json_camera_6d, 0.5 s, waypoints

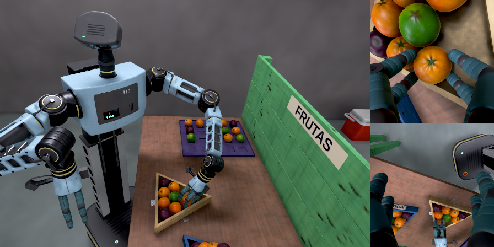R -324 231 673, -8 81 58, -44 -55 71, 112, tips 19 -66 131, 19 66 131, -19 66 131, -19 -66 131. L 7 346 1030, -51 81 29, 57 7 82, 40, tips 19 28 131, 19 -28 131, -19 -28 131, -19 29 131. Base. Camera 928, 8 -81 -58
{"right": {"position": [-0.324, 0.231, 0.673], "rotation": [-0.894, 0.200, -0.400, -0.441, -0.550, 0.709], "gripper": 0.112, "thumb": [0.019, -0.066, 0.131], "index": [0.019, 0.066, 0.131], "middle": [-0.019, 0.066, 0.131], "ring": [-0.019, -0.066, 0.131]}, "left": {"position": [0.007, 0.346, 1.030], "rotation": [-0.640, -0.585, 0.498, 0.573, 0.068, 0.816], "gripper": 0.040, "thumb": [0.019, 0.028, 0.131], "index": [0.019, -0.028, 0.131], "middle": [-0.019, -0.028, 0.131], "ring": [-0.019, 0.029, 0.131]}, "base": [0.000, 0.000, 0.000]}

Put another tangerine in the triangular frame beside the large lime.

{"right": {"position": [-0.324, 0.230, 0.673], "rotation": [-0.896, 0.194, -0.399, -0.436, -0.557, 0.707], "gripper": 0.112, "thumb": [0.019, -0.066, 0.131], "index": [0.019, 0.066, 0.131], "middle": [-0.019, 0.066, 0.131], "ring": [-0.019, -0.066, 0.131]}, "left": {"position": [0.024, 0.319, 1.024], "rotation": [-0.650, -0.583, 0.488, 0.567, 0.055, 0.822], "gripper": 0.044, "thumb": [0.019, 0.030, 0.131], "index": [0.019, -0.029, 0.131], "middle": [-0.019, -0.030, 0.131], "ring": [-0.019, 0.030, 0.131]}, "base": [0.000, 0.000, 0.000]}
